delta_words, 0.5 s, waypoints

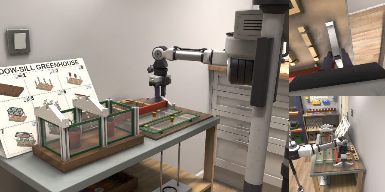R 80 403 1527, 1 100 1, 68 -1 73, 30. Base. Camera 446, 0 25 97, 100 -1 0

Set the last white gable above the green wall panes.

R up 4 close 30 B500500500
